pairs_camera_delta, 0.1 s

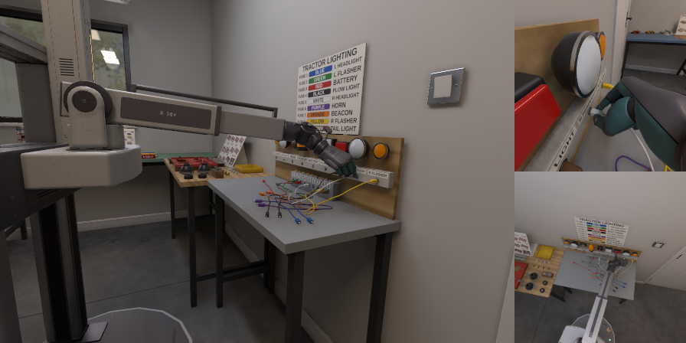R 347 11 942, 56 73 38, 41 15 -90, 0, tips 13 41 120, 16 62 122, 7 32 70, -8 29 64, -17 31 56. Base. Camera 1074, 2 -99 -17

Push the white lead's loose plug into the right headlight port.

position x=+5 y=+2 z=+4 rotation rx=+0.1 ry=-0.5 rz=-0.1 grip=+1 thumb thumb_x=+9 thumb_y=+29 thumb_z=-16 index index_x=+6 index_y=-33 index_z=-14 middle middle_x=+0 middle_y=+0 middle_z=+0 ring ring_x=+0 ring_y=+0 ring_z=-1 little little_x=+1 little_y=+0 little_z=+0 | base forward=+0 left=+0 turn_left=+0.0
